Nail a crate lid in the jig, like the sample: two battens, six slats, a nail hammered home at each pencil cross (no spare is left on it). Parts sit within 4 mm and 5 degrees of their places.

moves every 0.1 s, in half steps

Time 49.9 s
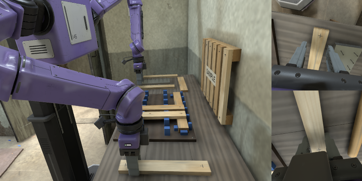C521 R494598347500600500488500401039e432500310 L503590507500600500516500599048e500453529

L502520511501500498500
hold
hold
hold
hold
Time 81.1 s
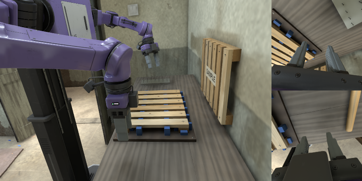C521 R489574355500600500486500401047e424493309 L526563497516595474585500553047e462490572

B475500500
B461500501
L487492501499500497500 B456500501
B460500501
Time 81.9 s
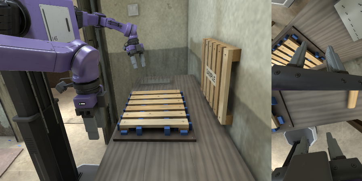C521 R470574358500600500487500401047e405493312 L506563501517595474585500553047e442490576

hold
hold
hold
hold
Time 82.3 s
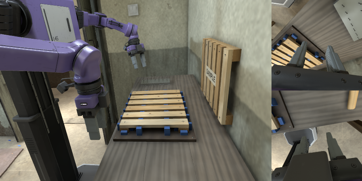C521 R469573358500600500487500401047e405493312 L505563501517595474585500553047e443490576

hold
hold
hold
hold
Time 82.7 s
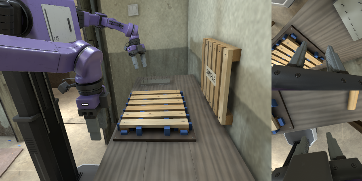C521 R470574358500600500486500401047e405493312 L506563500517595474585500553047e443490576

R540502474500502493503
R582506447500504486500
R618508423502506479500
R628508415501506477500
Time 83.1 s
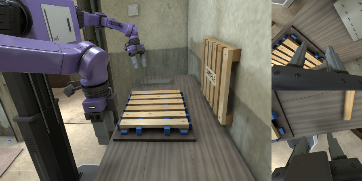C521 R479574352505600501485501401050e407493312 L506563501517595474585500553047e443490576

R630506412502506475500
R630504412502506475500
R631504410502506475500e545518509
R633506412501506474500e554524513
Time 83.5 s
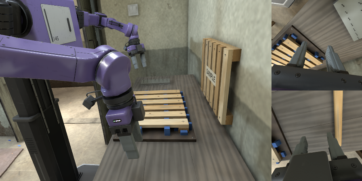C521 R500575339518598502482505402050e414495313 L506563501517595474585500553047e443490576

R635506413501506474500
R633506412501508474500
R633504412501508474500
R630508412501508474500
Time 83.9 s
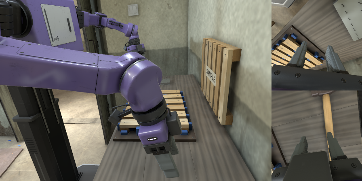C521 R520577325530595502479509403050e424499316 L506563500517595474585500553047e443490576

R620528420501506477500e577540540
R602548432500504478500
R568548454
hold
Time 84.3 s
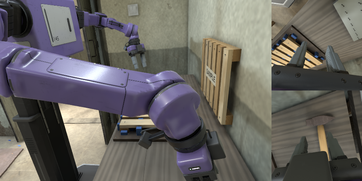C521 R537582314540592502478512403050e436505322 L506563501517595474585500553047e442490576

hold
R504502498499502497500
hold
hold
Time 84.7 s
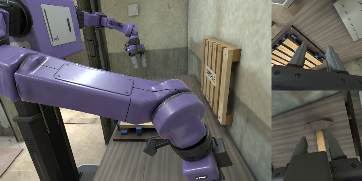C521 R539584312542591501478512403050e437506323 L506563501517595474585500553047e443490576

R500502500
hold
R503516499500500500488
R508544496
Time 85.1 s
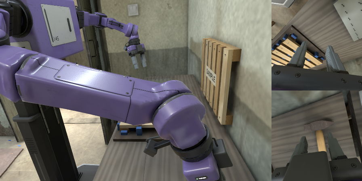C521 R539584312542591501477512403049e438506323 L506563500517595474585500553047e443490576

R512566496
R509574497
R506560499
hold
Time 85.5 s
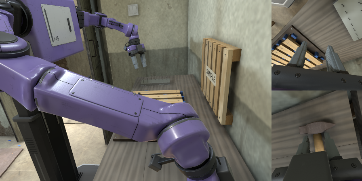C521 R541594312542591502478512403038e442511328 L506563500517595474585500553047e443490576

R499516502
hold
hold
hold
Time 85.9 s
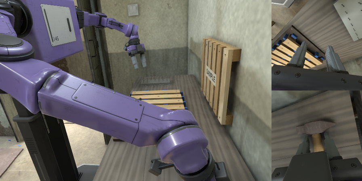C521 R541596312542591501478512403038e443512329 L506563501517595474585500553047e443490576

R500500500500500500462
hold
hold
hold
hold
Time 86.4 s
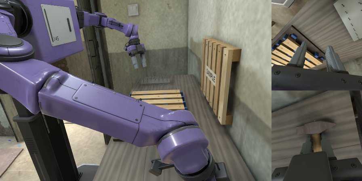C521 R541597312542591501478512403024e443512329 L506563500517595474585500553047e443490576

hold
R500484500
R500466500
R501440498e481476478
R500420500e478470473
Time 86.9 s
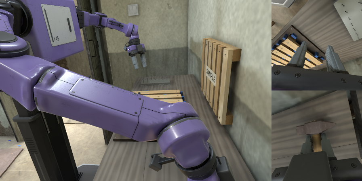C521 R541592312542591501477512403024e442510327 L506563500517595474585500553047e443490576

R498406503
R497404508
R489422538500494500500
R482448572500486500500
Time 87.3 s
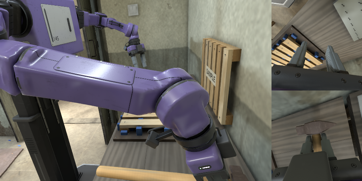C521 R540578314542591502479512403024e438504323 L506563500517595474585500553047e443490576

R475472604500480500500e470486480
R471486621500478500500e474494485
R468494628500476500500
R467496630500476500500
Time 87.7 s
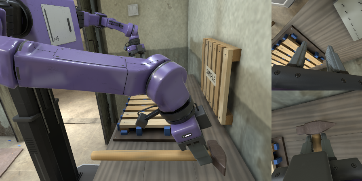C521 R536576332542591506490511401024e433502320 L506563500517595474585500553047e443490576

R466498632502476501500
R466496632502476501500e496504499
R464498631502476501500
R466496632500476500500
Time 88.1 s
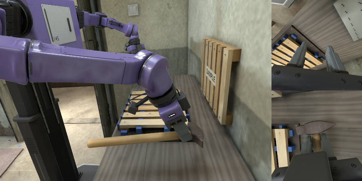C521 R531576353540591512503512401024e432502320 L506563500517595474585500553047e443490576

R464498631500476500500
R467496630500476500500
R467496630502476501500e523514516
R467498630502476501500e528516519
